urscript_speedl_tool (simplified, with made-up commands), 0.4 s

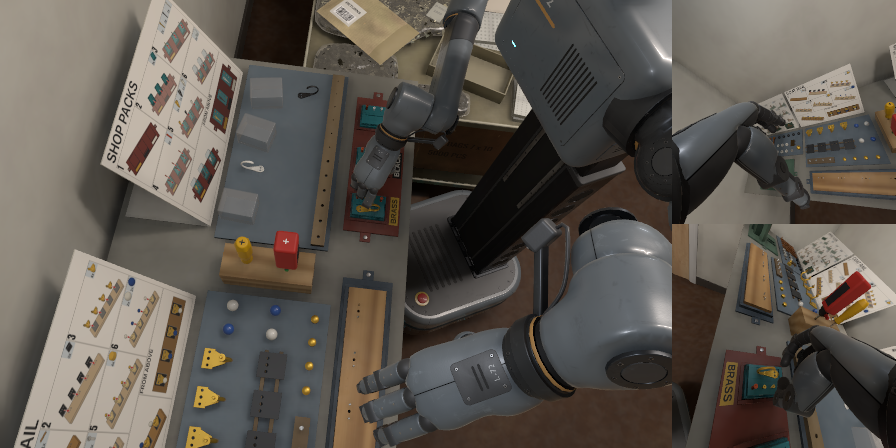R 137 1022 471, 1 100 2, -59 2 -81, 6, tips 17 31 108, 25 62 109, 6 44 75, -13 40 67. L 120 540 43, 0 100 0, 94 0 34, 96, tips 17 13 122, 29 -106 123, 6 -107 125, -18 -107 121. Base. Camera 1097, 5 93 36, 100 -6 0

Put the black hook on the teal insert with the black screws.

right: speedl(in_tool([-0.006, -0.004, -0.007, 0.00, 0.00, -0.01]), a=5)
right: rq_move(238)
right: set_thumb([0.000, 0.000, 0.000])
right: set_index([0.000, 0.000, 0.000])
right: set_middle([0.000, 0.000, 0.000])
right: set_ring([0.000, 0.000, 0.000])
left: speedl(in_tool([0.000, 0.000, 0.000, 0.00, 0.00, 0.00]), a=5)
left: rq_move(0)
left: set_thumb([0.000, 0.000, 0.000])
left: set_index([0.000, 0.000, 0.000])
left: set_middle([0.000, 0.000, 0.000])
left: set_ring([0.000, 0.000, 0.000])
set_base([0.000, 0.000, 0.000])
